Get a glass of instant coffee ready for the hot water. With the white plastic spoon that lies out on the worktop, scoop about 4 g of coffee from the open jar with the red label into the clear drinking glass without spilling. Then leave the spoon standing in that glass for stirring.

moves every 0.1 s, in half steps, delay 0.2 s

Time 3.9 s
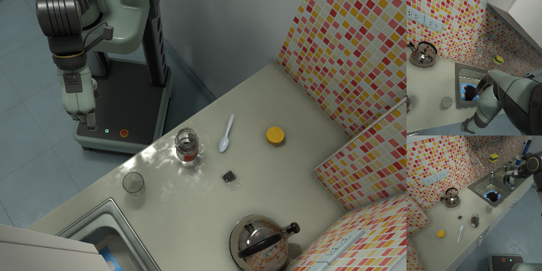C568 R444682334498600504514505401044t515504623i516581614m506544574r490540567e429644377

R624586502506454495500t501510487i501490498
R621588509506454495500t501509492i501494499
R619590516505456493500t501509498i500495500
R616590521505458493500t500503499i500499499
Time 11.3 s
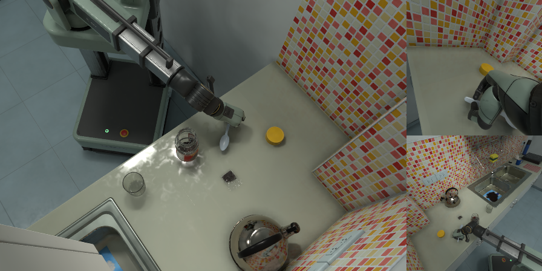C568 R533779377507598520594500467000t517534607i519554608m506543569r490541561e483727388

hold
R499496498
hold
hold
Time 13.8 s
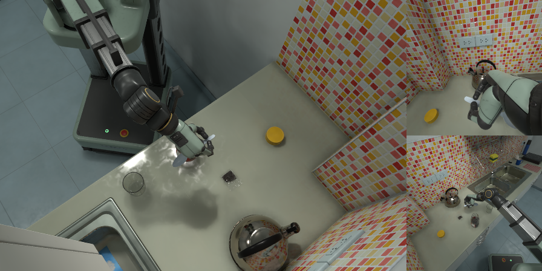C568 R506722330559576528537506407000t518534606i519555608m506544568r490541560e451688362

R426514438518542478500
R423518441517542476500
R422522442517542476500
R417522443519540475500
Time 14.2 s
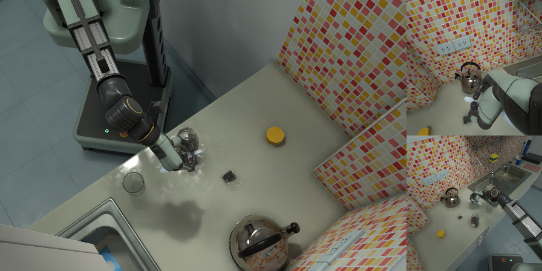C568 R495723320573565521517513402000t518534606i519555608m506544568r490541560e441693359

R414522442517540474500
R411522445517540474500
R410520446517540474500
R407518446516540472500
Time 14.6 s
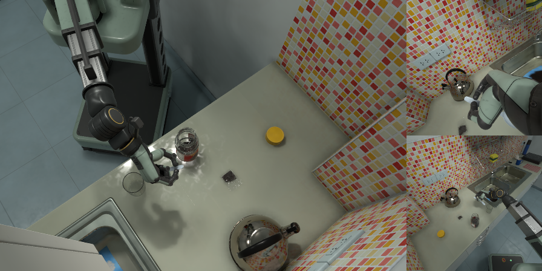C568 R483726311584553510498521402000t518534606i519555608m506544568r490541560e431699357

R409516449515538473500
R432510462511528481500
R460506478
hold
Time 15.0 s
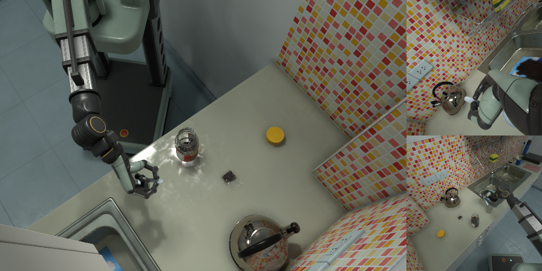C568 R470729303592540496483530406000t518534606i519555608m506544568r490541560e421704356

hold
hold
R497498500
R496502501499502498500
R488520504496504495500
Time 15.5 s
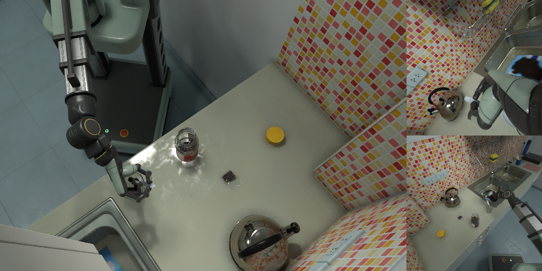C568 R468729301592539494480532407000t518534606i519555608m506544568r490541560e420705356

R482544509492506493500
R474562513489506493500
R471570515488508491500
R473568514489508493500
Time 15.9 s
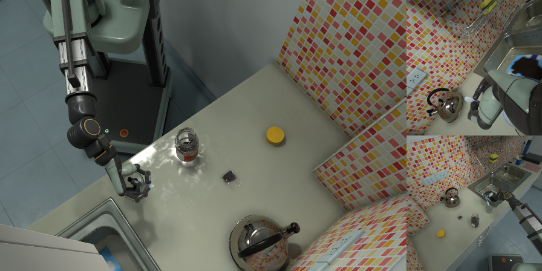C568 R467732302593537491479530407000t518534606i519555608m506544568r490541560e419707357

R474564513491506495500
R480556510
R483550508497502500500
R488546507501502502500
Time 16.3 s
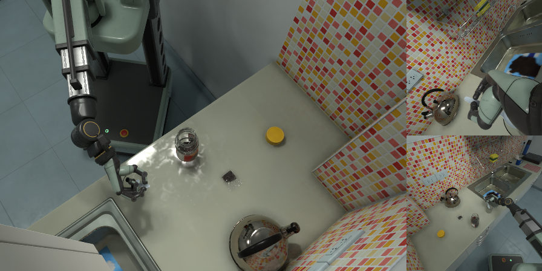C568 R463743304594533486477525406000t518534606i519555608m506544568r490541560e416719362

R489546506502502503500
R491544505502500503500
R491540502502500503500
R494530502
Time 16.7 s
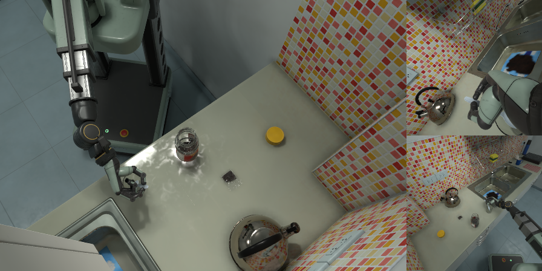C568 R461750305593533485476525406000t518534606i519555608m506544568r490541560e415725364

R496516501
hold
hold
hold
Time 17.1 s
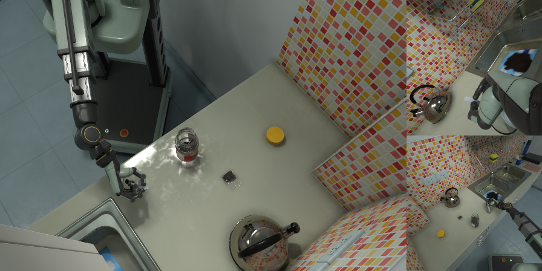C568 R461755305593534486476526406000t518534606i519555608m506544568r490541560e414729364

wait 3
R500500500
hold
hold
Rt500501499
Rt499500500i500499500
Rt500499500i500501500
hold
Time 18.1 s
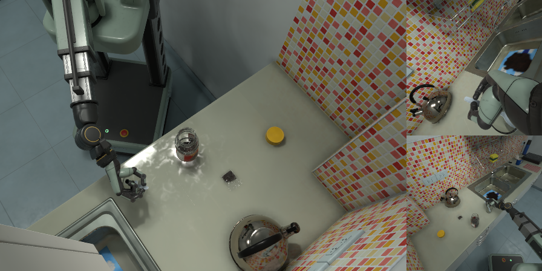C568 R461755306593534486476526406000t518534606i519555608m506544568r490541560e414729364

Rt501498500i500502500
Rt500498500
Rt500495501i499507500m500500502r500500502
Rt499493500i498510499r500499504
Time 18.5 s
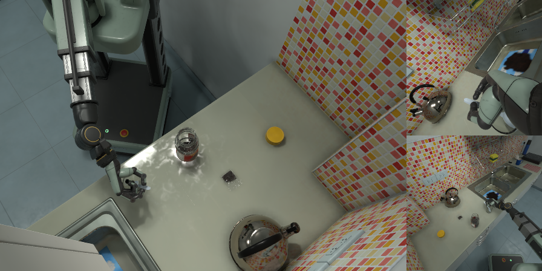C568 R461755306593534486476526406003t518532607i519556609m506544568r490541560e414729364

Rt499491500i498512499m500500502r500499504
Rt499492499i499510499m500500502r500500503
Rm500499504r500500502
Rt500499500
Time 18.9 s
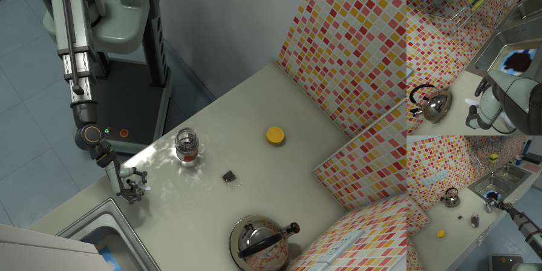C568 R461755306593534486476526406018t517523607i517569608m506544570r490540564e414729364

R486496501m500500503
R467488503
R449478507
R441468508
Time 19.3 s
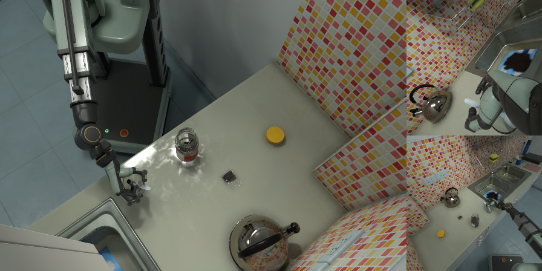C568 R459755306593534486476526406021t517522607i517571607m506544574r490540566e413729364

R443456509
R448442508
R461444505
hold
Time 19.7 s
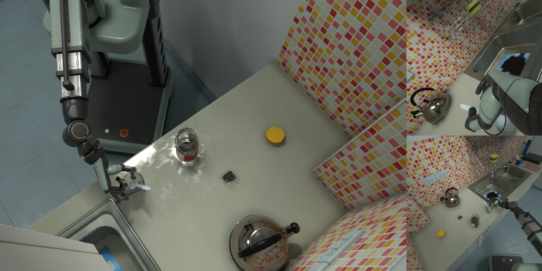C568 R451749307593534486476526406021t517522607i517572607m506544574r490540566e406724366

R488480501
hold
hold
hold
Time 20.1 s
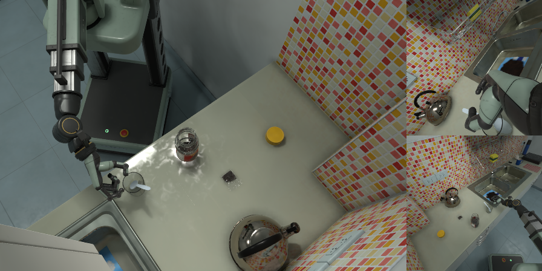C568 R448744308593534486476526406021t517522607i517571607m506544574r490540566e404720367

hold
Rt500500501i500501503m500500501
Rt501495509i499508511m499501512r500499505
Rt502483516i501521517m498514535r499502526
Rt500473516i503527514m498537547r497528551
Rt500472508i504522506m498557538r496556550
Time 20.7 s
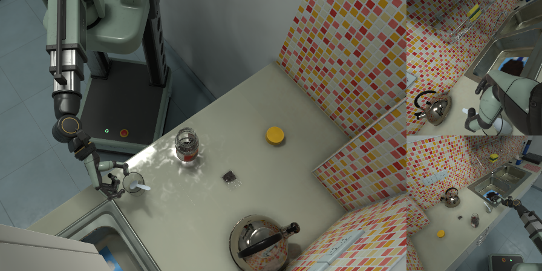C568 R448744308593534486476526406026t517520612i516577615m506544581r491539568e404720367

Rt498482501i504510500m500543517r497557530
Rt498492499i502506499m500526502r500539507
Rt498497499m500513499r501520498
Rr501511498
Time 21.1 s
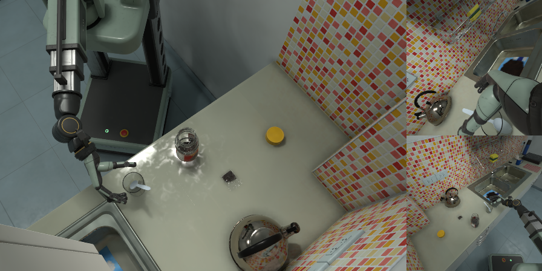C568 R448744308593534486476526406094t517490624i520602625m504596626r487592623e404720367

Rr500506499
R501498507497494502500m500501500
R504494525493482508500
R502488542489472511500
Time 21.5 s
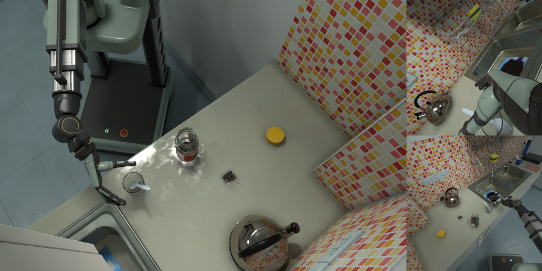C568 R448744308593534486476525406096t515488623i521606624m504606625r487607621e404720367

R494480551485464514500
R486476554483462514500
R484474558481462512500
R497482561483462511500
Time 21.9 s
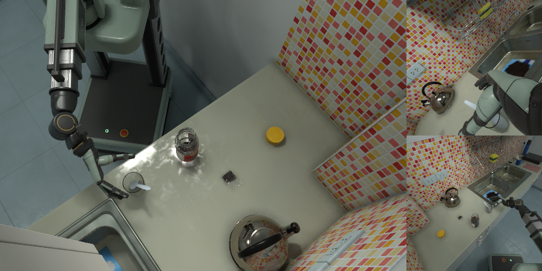C568 R448742315592540498490518402096t515488623i521606624m504606625r487607622e401718369

R518494565483464511500
R545512567483466508500
R567528567485470507500
R583540564488474504500
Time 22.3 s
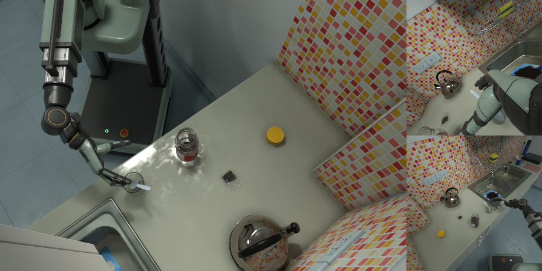C568 R449741325588546511508508401096t515488623i521606624m504606625r487607622e399717372

R591546558490480503500
R596552555491484502500
R601554551491486502500
R584546543494490502500
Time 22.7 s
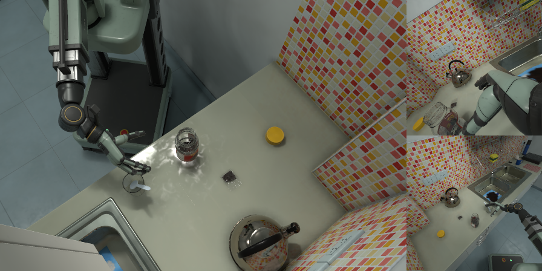C568 R463748335585549519520502402096t515488623i521606624m504606625r487607622e408722377

R555530528
R525514513
hold
hold
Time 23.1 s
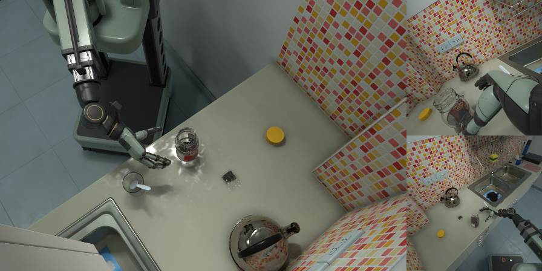C568 R473753340584550521525500403096t515488623i521606624m504606625r487607622e415726379

hold
hold
R519510505
R540524509500498500500
R557534514
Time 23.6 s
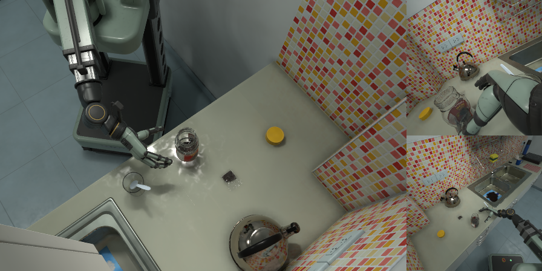C568 R474754341584550521525500403096t515488623i521606624m504606625r487607622e416727380

R562538515
R558536513
R553532512
R547528511
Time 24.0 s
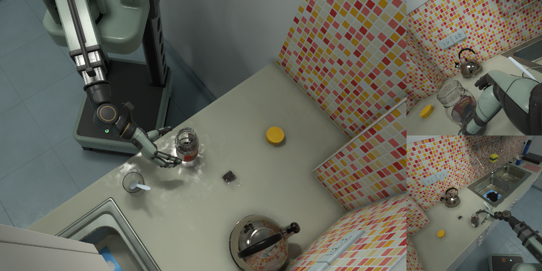C568 R483760343584550522526500403096t515488623i521606624m504606625r487607622e424731381

R541524511
R529516508
R515508503
hold
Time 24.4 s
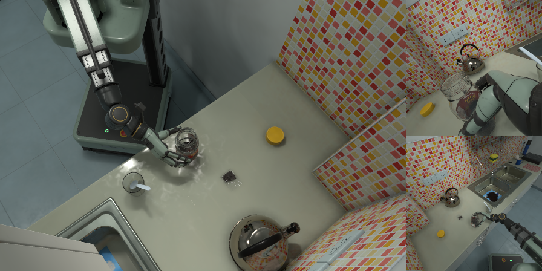C568 R490764345584550522525500403096t515488623i521606624m504606625r487607622e429735382

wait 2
Rt500506501i500495501m500499500r500499500
Rt500509501i500492501m500495500r500495500
Rt500512501i500489501m500492500r500492500
Rt499511500i500490500m500490500r500490500
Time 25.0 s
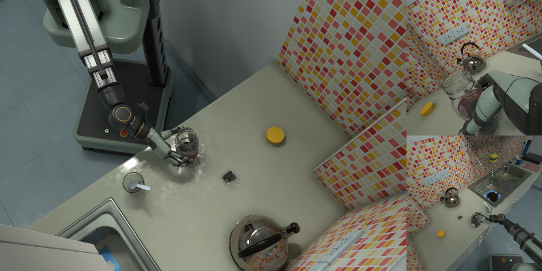C568 R491764345584550522525500403096t515489623i521605624m504606625r487606622e430735382

Rt499511500i500489500m500489500r500489500
Rt500511500i500489500m500489500r500489500
Rt500502500i501500500m500489500r500489500
Ri500501500m500489500r500489500
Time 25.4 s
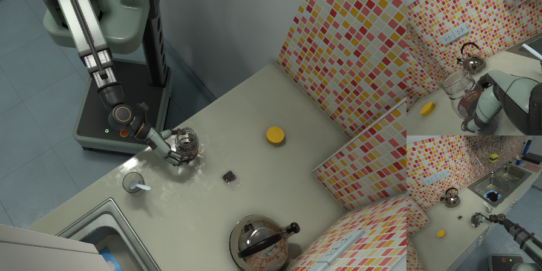C568 R491764345584550522525500403076t515503624i521592625m504595625r487595622e430735382

Rt500509500i500496500m500501500r500496500
Rt501525499i499487501m500498500r500498500
Rt502540495i500480500m500495499r500497500
Rt503543493i500476499m500490499r500495500
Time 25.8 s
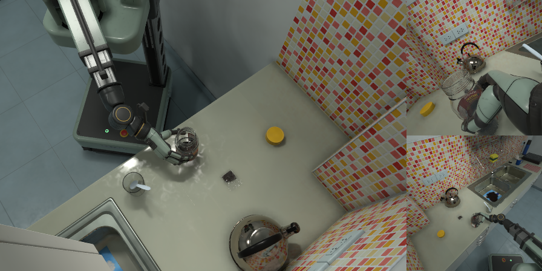C568 R491764345584550522525500403072t515502624i521591625m504587625r487585622e430735382

hold
Rt502540492
hold
R495484497
R489468496
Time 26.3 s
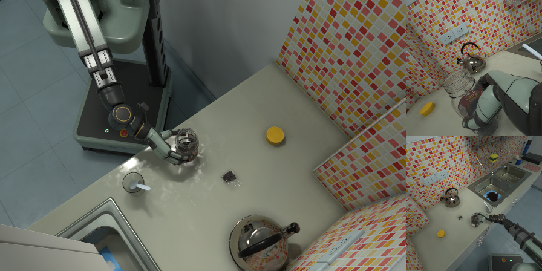C568 R491764345584550522525500403068t515507624i521591625m504589625r487586622e430735382

R483452495
R479444496
R482454496
hold
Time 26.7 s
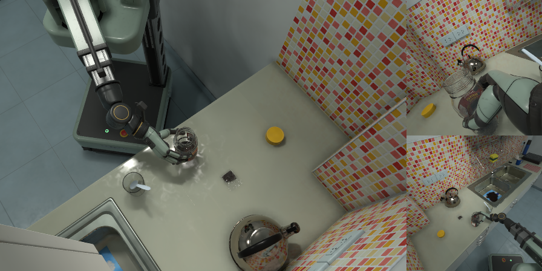C568 R489759344584550522525500403068t515507624i521592625m504589625r487586622e428731382

R494484499
hold
hold
hold
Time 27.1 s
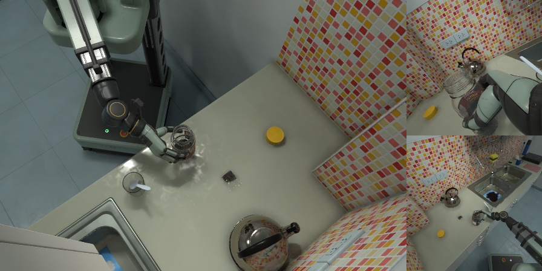C568 R488756344584550522525500403068t515507624i521592625m504589625r487586622e427728382

R503492490489496509500
R505486481479490519500
R509484473470486526500
R510486467466482531500
R510488467463482531500
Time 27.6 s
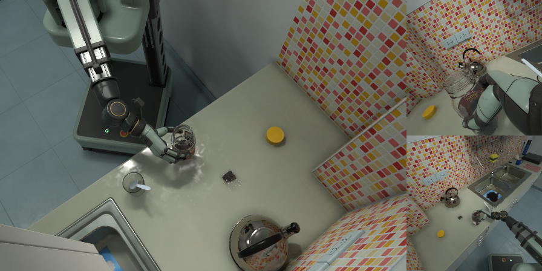C568 R488755343582554521527497404068t515507624i521592625m504589625r487586622e428727381

R509490465463482531500
R507490464463482531500
R507492464463482531500
R506494462465480533500
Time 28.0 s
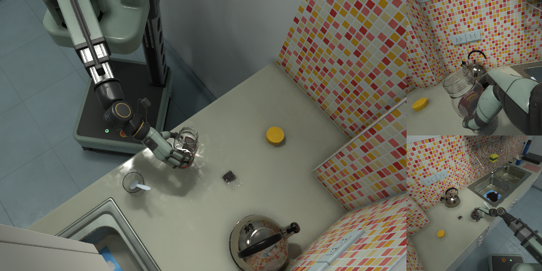C568 R490754338569570517538485409068t515507624i521592625m504589625r487586622e432722376

R506496462466480531500
R506498462466480531500
R505498461466480531500
R505498458463480531500
